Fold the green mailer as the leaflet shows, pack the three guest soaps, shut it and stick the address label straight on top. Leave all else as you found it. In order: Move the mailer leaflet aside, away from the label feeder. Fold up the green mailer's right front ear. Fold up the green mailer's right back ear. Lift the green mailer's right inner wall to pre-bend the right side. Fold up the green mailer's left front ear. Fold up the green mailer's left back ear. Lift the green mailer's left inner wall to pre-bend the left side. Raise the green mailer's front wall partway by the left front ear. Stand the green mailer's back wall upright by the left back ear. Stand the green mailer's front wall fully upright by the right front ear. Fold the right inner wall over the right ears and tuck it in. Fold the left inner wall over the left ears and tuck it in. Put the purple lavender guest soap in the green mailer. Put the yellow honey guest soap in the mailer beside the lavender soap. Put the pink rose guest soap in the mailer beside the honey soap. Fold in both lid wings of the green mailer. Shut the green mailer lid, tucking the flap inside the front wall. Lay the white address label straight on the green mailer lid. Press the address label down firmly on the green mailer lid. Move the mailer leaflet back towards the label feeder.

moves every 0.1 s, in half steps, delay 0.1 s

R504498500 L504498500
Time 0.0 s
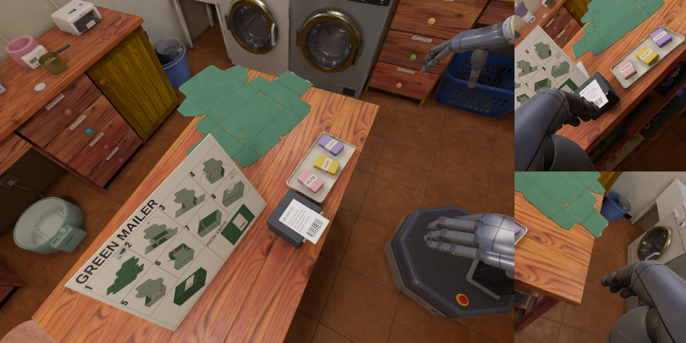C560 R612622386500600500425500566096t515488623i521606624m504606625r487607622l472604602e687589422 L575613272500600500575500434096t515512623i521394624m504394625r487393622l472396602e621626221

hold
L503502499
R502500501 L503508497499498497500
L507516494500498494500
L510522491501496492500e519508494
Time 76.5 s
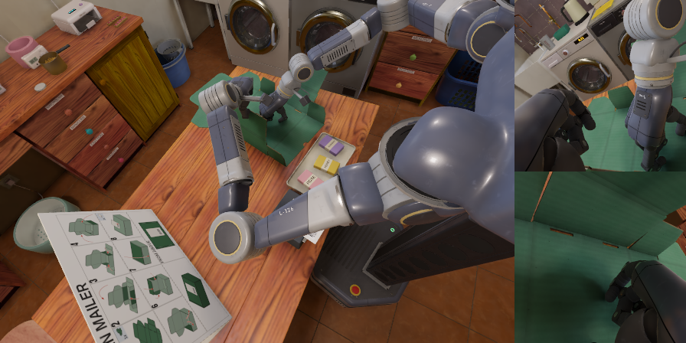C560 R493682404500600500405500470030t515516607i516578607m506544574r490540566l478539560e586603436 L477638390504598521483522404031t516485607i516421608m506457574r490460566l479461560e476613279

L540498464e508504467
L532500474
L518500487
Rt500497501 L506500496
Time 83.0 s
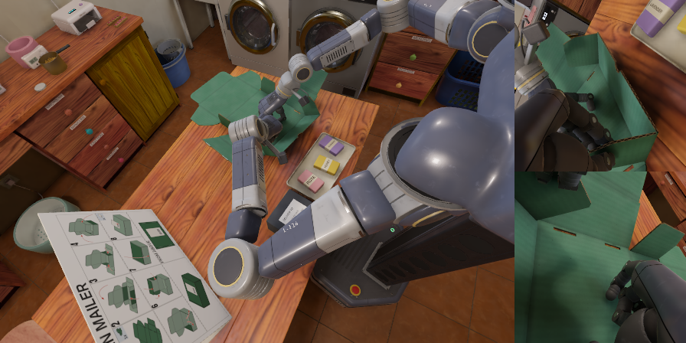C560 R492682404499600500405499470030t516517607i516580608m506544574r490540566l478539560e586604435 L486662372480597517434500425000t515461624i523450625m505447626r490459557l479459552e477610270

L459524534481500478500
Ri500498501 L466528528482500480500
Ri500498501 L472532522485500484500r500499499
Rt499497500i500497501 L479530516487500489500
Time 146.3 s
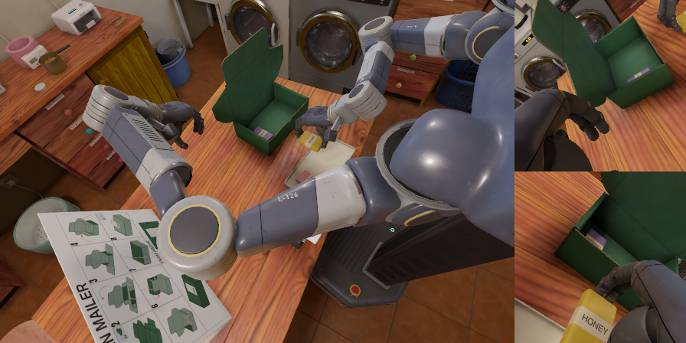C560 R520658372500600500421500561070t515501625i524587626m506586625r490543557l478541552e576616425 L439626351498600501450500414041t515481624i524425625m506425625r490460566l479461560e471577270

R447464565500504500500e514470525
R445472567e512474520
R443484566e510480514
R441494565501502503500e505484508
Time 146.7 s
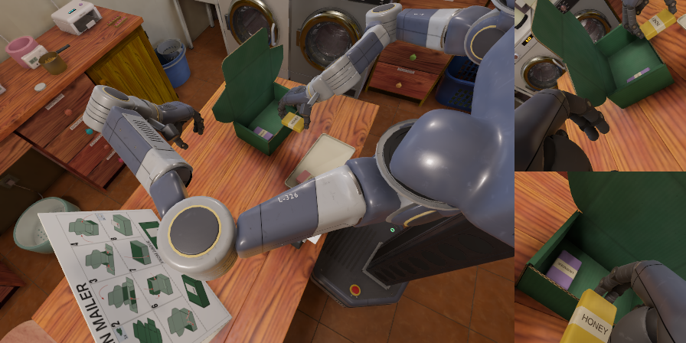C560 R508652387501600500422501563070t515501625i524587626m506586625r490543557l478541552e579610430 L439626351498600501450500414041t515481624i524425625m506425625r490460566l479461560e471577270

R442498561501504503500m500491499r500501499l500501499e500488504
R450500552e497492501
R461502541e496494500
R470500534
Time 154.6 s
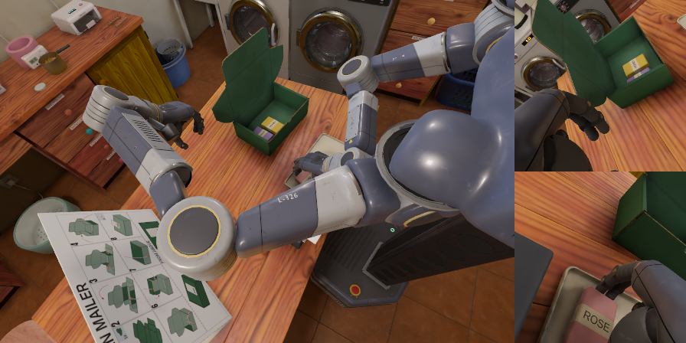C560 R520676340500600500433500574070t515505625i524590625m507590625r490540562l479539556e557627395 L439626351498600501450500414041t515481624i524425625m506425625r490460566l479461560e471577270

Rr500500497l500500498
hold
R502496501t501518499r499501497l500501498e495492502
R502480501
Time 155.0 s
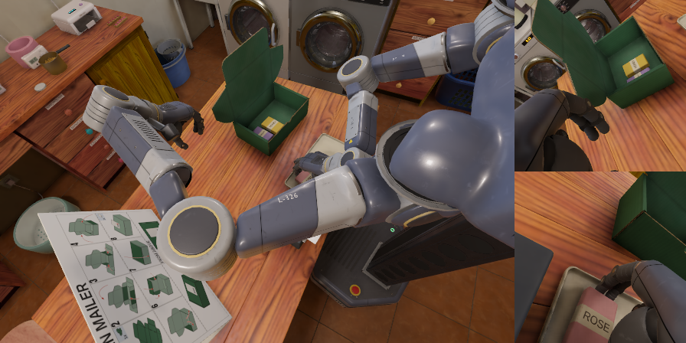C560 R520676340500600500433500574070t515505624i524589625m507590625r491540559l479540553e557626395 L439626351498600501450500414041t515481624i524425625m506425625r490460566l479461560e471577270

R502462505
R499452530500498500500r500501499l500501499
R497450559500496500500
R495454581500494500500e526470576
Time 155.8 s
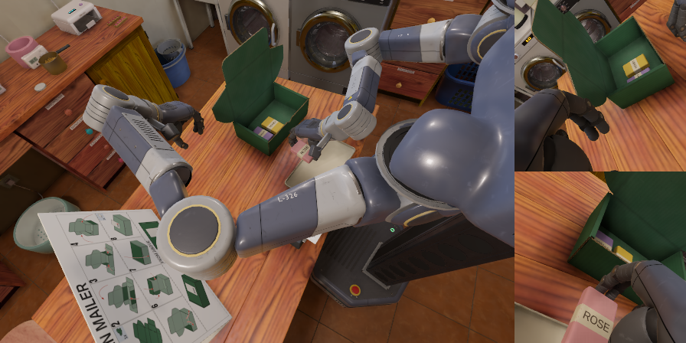C560 R517660365500600500429500570070t515505624i524589625m507590625r490543556l478541551e568616420 L439626351498600501450500414041t515481624i524425625m506425625r490460566l479461560e471577270

R491464597502496501500e563466565
R488468598502494501500e568470558
R483474596500494500500e565472548
R473484594500496500500e555476536
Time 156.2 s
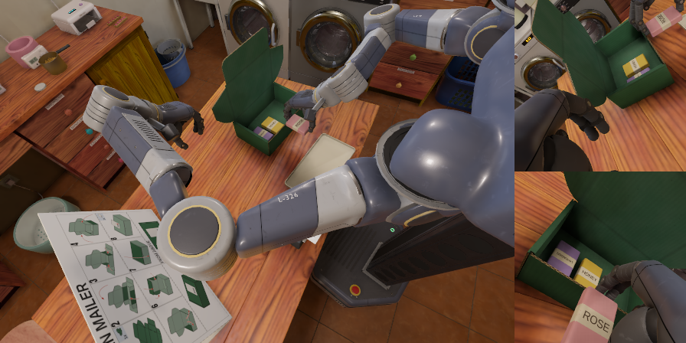C560 R514653386500600500426500567070t515505624i524589625m507590625r490543556l478541551e582609432 L439626351498600501450500414041t515481624i524425625m506425625r490460566l479461560e471577270

R465494592e544484525
R464500583499498502500e534488517
R467500571499496502500
R474500556
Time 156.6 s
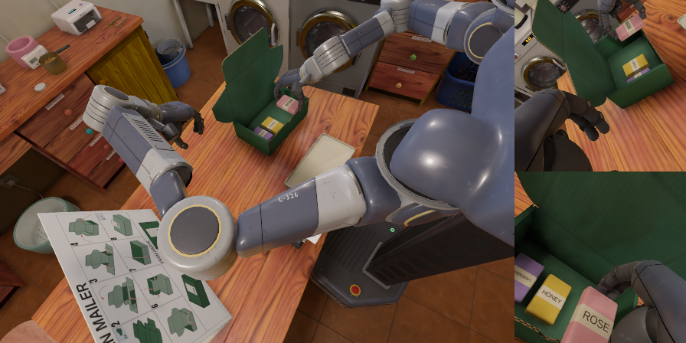C560 R507652406500600500424500565070t515505624i524589625m507590625r490543556l478541551e590606437 L439626351498600501450500414041t515481624i524425625m506425625r490460566l479461560e471577270

R482500542
R491500522502500501500
hold
hold
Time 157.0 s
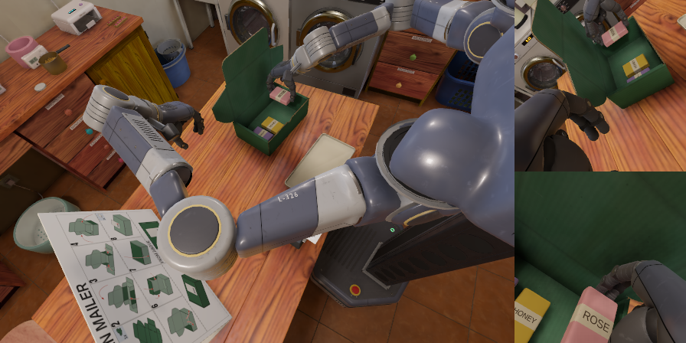C560 R503652413501600500424500564070t515505624i524589625m507590625r490543556l478541551e591605437 L439626351498600501450500414041t515481624i524425625m506425625r490460566l479461560e471577270

hold
Rt500518500
R503502499
R503522499
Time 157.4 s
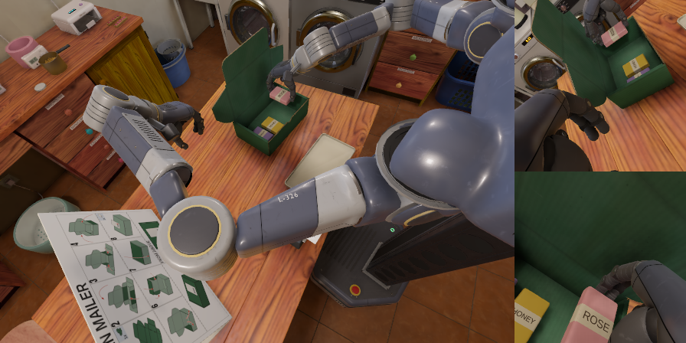C560 R503653413500600501424500564070t515505625i524589625m507590625r490543556l478541551e591606437 L439626351498600501450500414041t515481624i524425625m506425625r490460566l479461560e471577270

R501546498e504520495
R501564498e505524493
R501572498e504532489
R503568497e505534487
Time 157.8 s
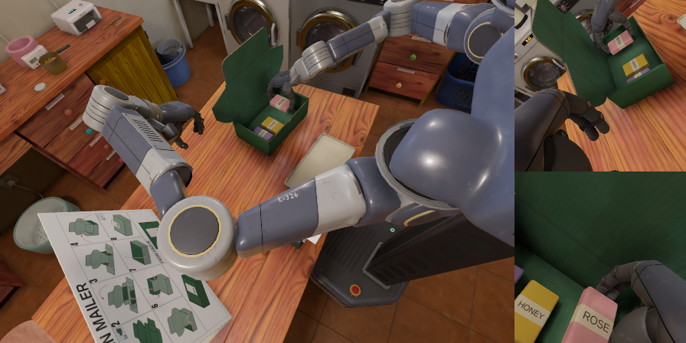C560 R502666413500600500424500564070t515505625i524589625m507590625r490543556l478541551e592611435 L439626351498600501450500414041t515481624i524425625m506425625r490460566l479461560e471577270

R503556497e504528489
R503542499e503518493
R503530499
R502514501
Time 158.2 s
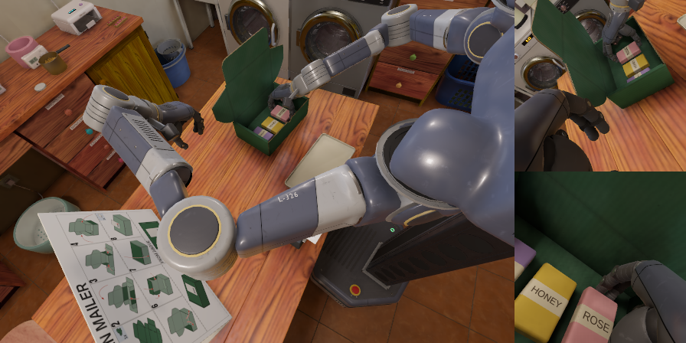C560 R503676413500600500424500564070t515505625i524589625m507590625r490543556l478541551e592616433 L439626351498600501450500414041t515481624i524425625m506425625r490460566l479461560e471577270

hold
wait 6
Rt501509500i500495500m500496500
Rt500499500i500499500m500499500
Rt500499500i500502500m500502500
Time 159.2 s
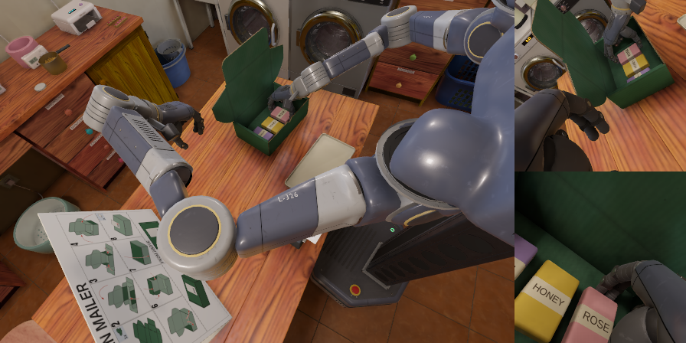C560 R503676413500600500424500564071t515504625i524590625m507590625r490543556l478541551e592616433 L439626351498600501450500414041t515481624i524425625m506425625r490460566l479461560e471577270

Rt500498500i500503500m500503500
Rt500497500i500504500m500504500
Rt500493500i500508500m500507500r500499502l500499502
R502498501i500506500r500497503l500499504
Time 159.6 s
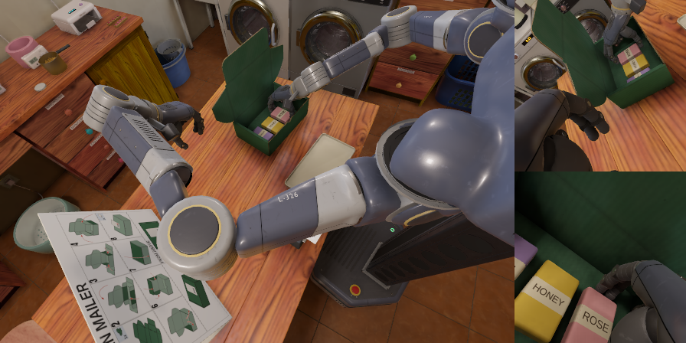C560 R503676413500600500424500564079t515500625i524593625m507594625r490543556l478541551e592616433 L439626351498600501450500414041t515481624i524425625m506425625r490460566l479461560e471577270

Rr500499505l500499503
Rr500499503l501499505
Rl501499504
Rr500499505l501499504
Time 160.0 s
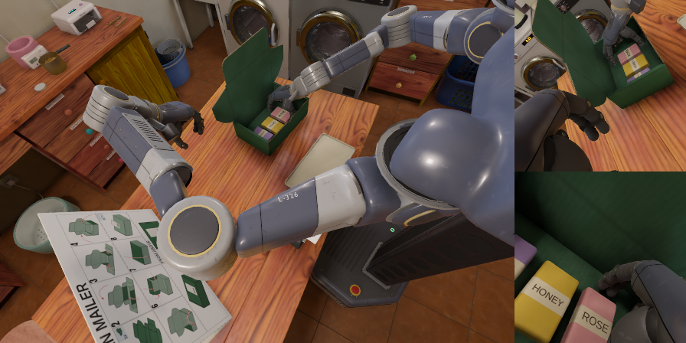C560 R502676413500600500424500564089t515495624i524598625m507599625r490541561l478540556e592616433 L439626351498600501450500414041t515481624i524425625m506425625r490460566l479461560e471577270

Rl500500502
R503486499r500500504
R503462499
R503438499
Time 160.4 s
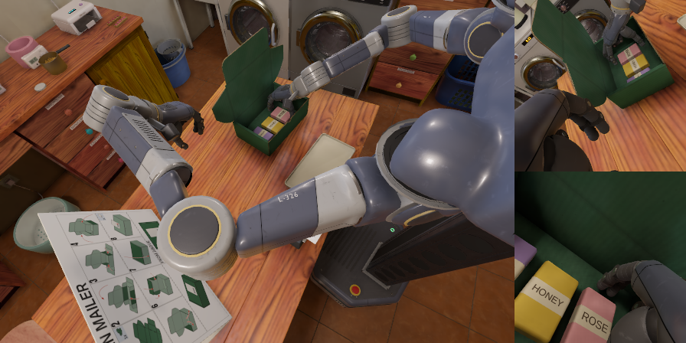C560 R503674413500600500424500565089t515495624i524598625m507599625r490540565l478539559e592615433 L439626351498600501450500414041t515481624i524425625m506425625r490460566l479461560e471577270

R502420501e494464515
R508414507500496500500e501454520
R517416517499492502500e519456522
R530426535499488502500e545462523
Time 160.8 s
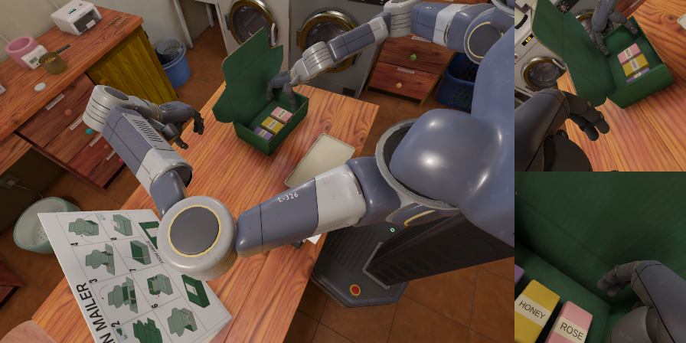C560 R503657414500600501422500563089t515495624i524598625m507599625r490540566l478539559e594606438 L439626351498600501450500414041t515481624i524425625m506425625r490460566l479461560e471577270

R543440551501484503500e569470522
R550448560501480503500e585474519
R552450560501478503500e587474514
R552450560501478503500e585476507
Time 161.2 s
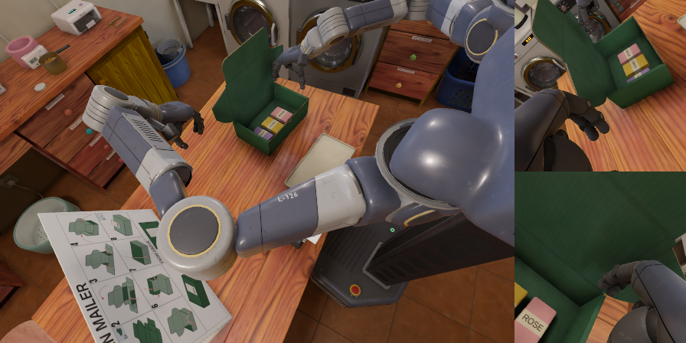C560 R512644425498600501415498552089t515495624i524598625m507599625r490540566l478539559e611600442 L439626351498600501450500414041t515481624i524425625m506425625r490460566l479461560e471577270

R550450560501478503500e581478501
R546452558501480503500e570480497
R544456553501482503500e556482494
R533468538501486503500
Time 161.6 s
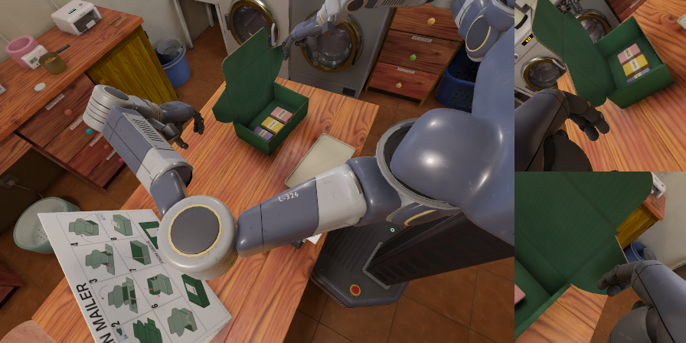C560 R522633438496600502408495538089t515495624i524598625m507599625r490540566l478539559e628595441 L439626351498600501450500414041t515481624i524425625m506425625r490460566l479461560e471577270

R515486516
hold
R501500498
hold
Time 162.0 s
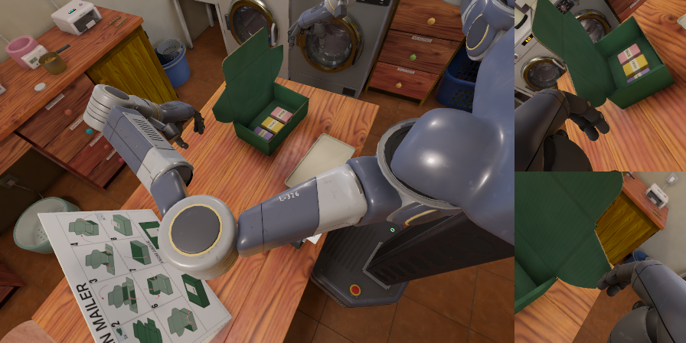C560 R525631442495600502406494534089t515495624i524598625m507599625r490540566l478539559e630595441 L439626351498600501450500414041t515481624i524425625m506425625r490460566l479461560e471577270

hold
hold
R503500499
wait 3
B496499500
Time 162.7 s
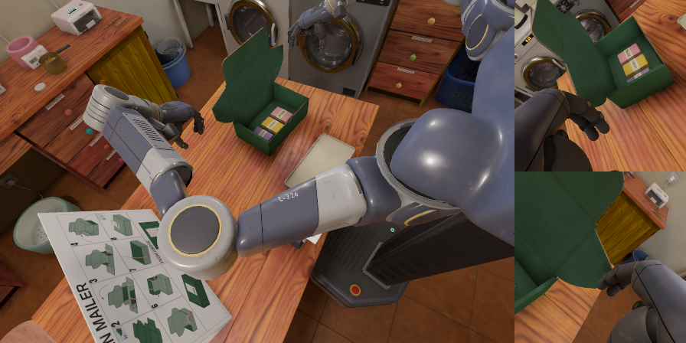C560 R525631442495600502406495534089t515495624i524598625m507599625r490540566l478539559e630595441 L439626351498600501450500414041t515481624i524425625m506425625r490460566l479461560e471577270

B484496500
B469493500
B459490500
B459490500
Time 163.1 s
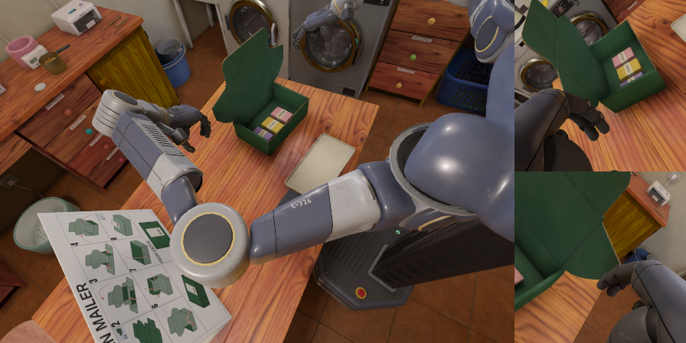C560 R535631436495600502406495534089t515495624i524598625m507599625r490540566l478539559e641595435 L449626346499600501450500414041t515481624i524425625m506425625r490460566l479461560e482577264

R507498498 B468492501
B485497500
R485510507499500497500
R483508506
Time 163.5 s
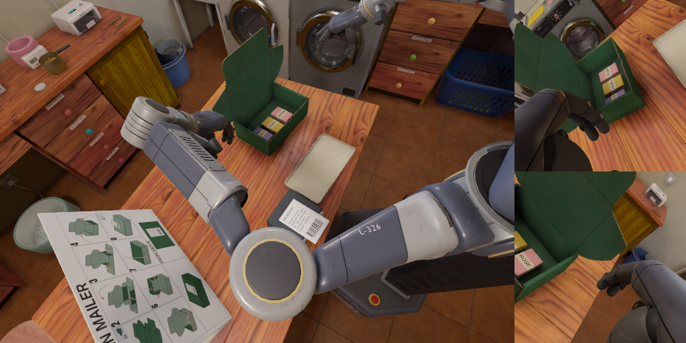C560 R545630431494600502406494534089t515495624i524598625m507599625r490540566l478539559e648595431 L459625341498600501450500414041t515481624i524425625m506425625r490460566l479461560e489577261

hold
hold
hold
hold
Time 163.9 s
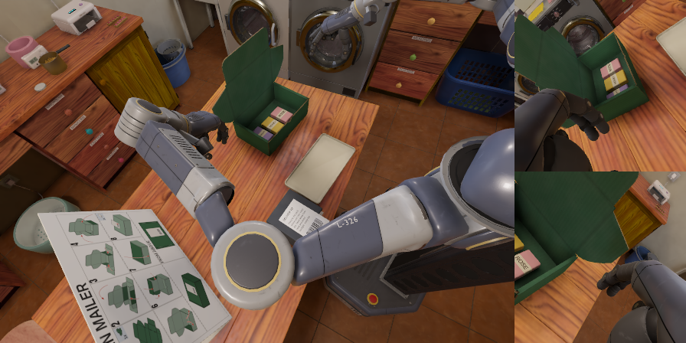C560 R543631432495600502406495534089t515495624i524598625m507599625r490540566l478539559e648595431 L457626342498600501450500414041t515481624i524425625m506425625r490460566l479461560e489577260

hold
hold
hold
R484500513492508503500t500502500i500496500m499497500 L498500510502486494500t500497500i500502500m500502500
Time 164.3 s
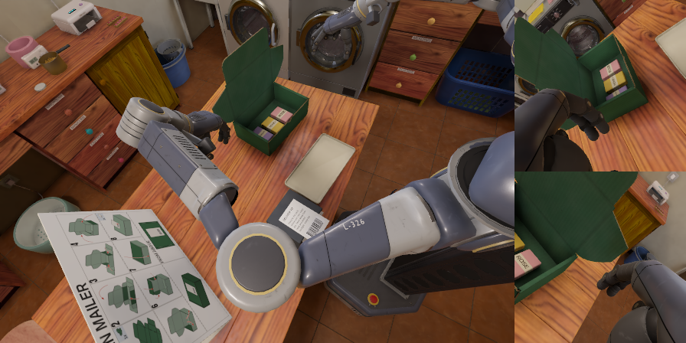C560 R543631432495600502406495534089t515495624i524598625m507599625r490540566l478539559e648595431 L457626342498600501450500414041t515481624i524425625m506425625r490460566l479461560e489577261

R467498526484516509500t500510500i500488500m499489500 L497500520502470488500t500494499l500500499
R455500534479518511500t500511500i500487500m500488500 L492502527503464486500t500498500
R451502539477520510500t500510500i500487500m500488500 L491506529503466486500t500493499i500504499m500503499r500499499
R449502538477520510500t500510500i500487500m500488500e456510503 L490506526502466488500t500501500i500501500m500501500r500499500e498502510
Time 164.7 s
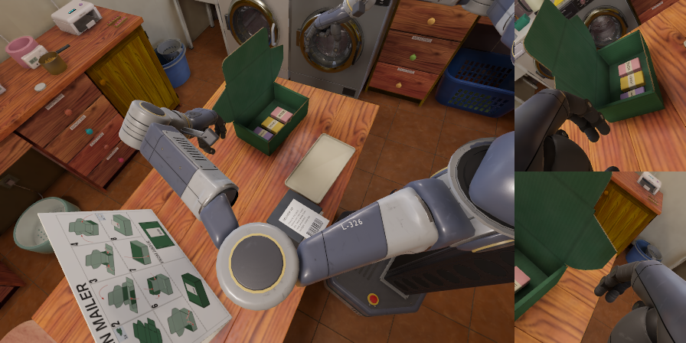C560 R533631439488598488412495547065t515506625i524584625m506586625r490540566l478539559e640599432 L455627348508600504472506404034t515477624i524428625m506428625r490460566l479461559e489579261

R449502538477520510500t500510500i500488500m500488500e456506503 L491504524502464488500i500499500l500500501e498496506
R452500537479520511500t500510500i500495500m500490500e457510501 L493502525503464486500m500499501r500500501
R453500538478522513500t500509500i500497500m500495500e458512499 L493502525503466486500i500499500
R454502536479520511500t500500499i500498500m500499500 L494504526502466488500
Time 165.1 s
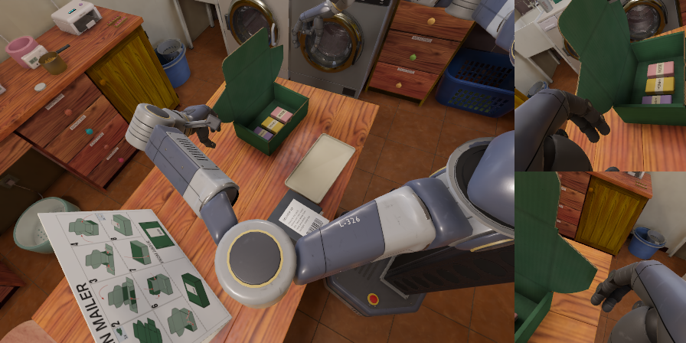C560 R522632447477593473421498561041t515518625i524574625m506574625r490540566l478539559e631600432 L453628354517598508499509400036t515478624i524427625m506428626r490460566l479461560e488579262

R455502534479518509500t501505499i499494499m500496499r500500499l501500499 L494504526502466488500
R461502528484516509500t500501500i500499500m500499500r499500500l501500500 L493504525503466486500
R472500522486514508500t500508499i500498499m500497499r500500499l500500499 L493504525503466486500
R488498510t500501501i500502501m500501501r500500501l500500501 L494504526502466488500e498490510
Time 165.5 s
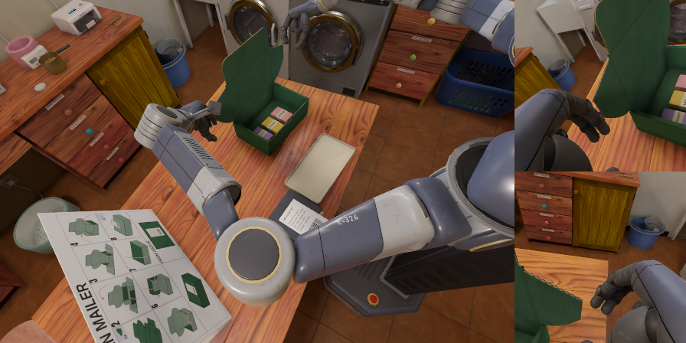C560 R512632453468587464429503570035t515521624i524571625m506572625r490540565l479539559e623602431 L451629360524596515526509404036t515478624i524427625m506428626r490460566l479461560e488579263

L494502526502466488500e497488514
R503498499 L494502526503464486500e497490514
Rt500499500 L493504525503464486500e499486515
L493506525502466488500e499480519
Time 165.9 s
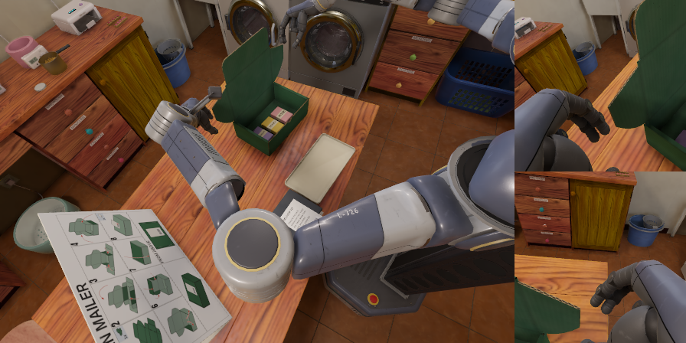C560 R512632454467587464429502570036t515521625i523572626m506572626r490540566l479539560e622602431 L450630366528593524552507415036t515478624i524427625m506428626r490460566l479461560e488576265

L493506525502466488500
L494502526503466486500
R503498499 L495502524503464486500
L495504524503464486500
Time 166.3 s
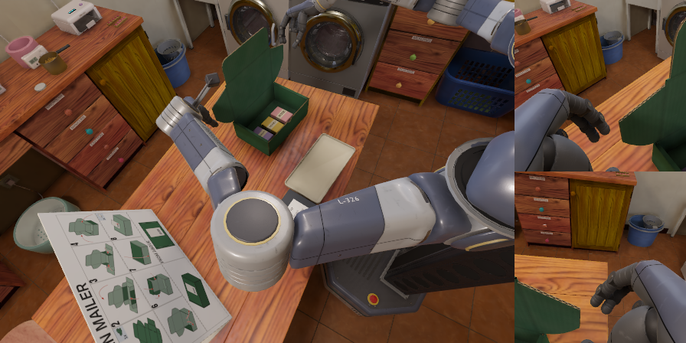C560 R512632454467587464429502570036t515521625i523572626m506572626r490540566l479539560e622602431 L448631372530589534572502431036t515478624i524427625m506428626r490460566l479461560e488571269

L494504521502468488500
L497502514500480494500
hold
L503498499
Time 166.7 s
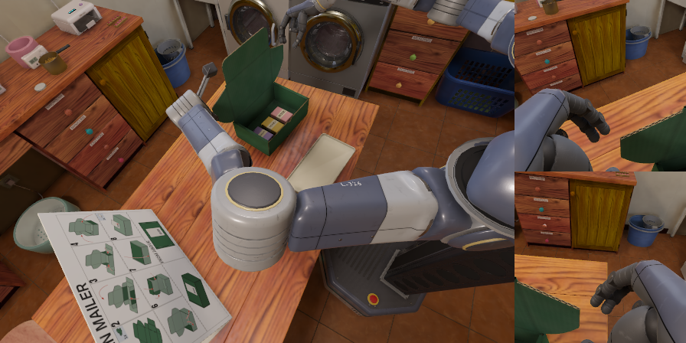C560 R512632454467587464429502570036t515521625i523572626m506572626r490540566l479539560e622602431 L447632376529587539582498443036t515478624i524427625m506428626r490460566l479461560e488567273

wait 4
L503500497
hold
hold
L503498499
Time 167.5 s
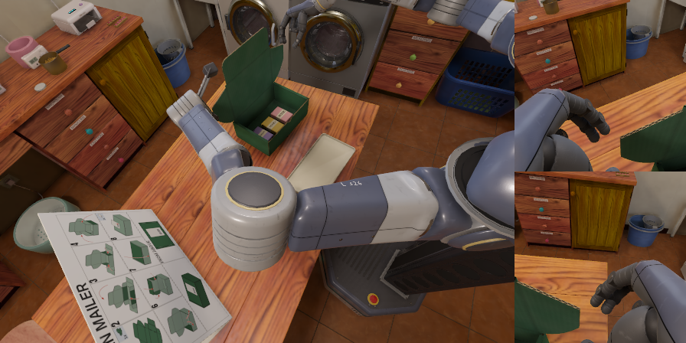C560 R512632454467587464429502570036t515521625i523572626m506572626r490540566l479539560e622602431 L447632376529587539582498443036t515478624i524427625m506428626r490460566l479461560e488566273

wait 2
Le493530495
Le492550488
Le494554487
Le495558492
